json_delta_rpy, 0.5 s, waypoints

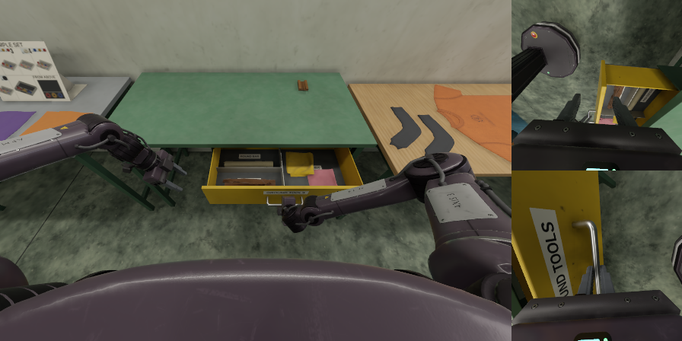R 427 -130 765, 58 0 -81, -81 -1 -58, 12. L 451 283 941, 0 -42 -91, 100 0 0, 59. Base. Head 0 56. Camera 125 1 1497, 56 0 -83, 0 -100 0

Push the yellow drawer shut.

{"right": {"position": {"x": 22.0, "y": 0.8, "z": 0.4}, "rotation": {"roll": 0.1, "pitch": -0.5, "yaw": -0.2}, "grip": 0.03}, "left": {"position": {"x": 0.1, "y": -0.2, "z": -0.1}, "rotation": {"roll": 0.0, "pitch": 0.1, "yaw": 0.0}}, "base": {"forward": 0.1, "left": 0.0, "turn_left": 0.0}}
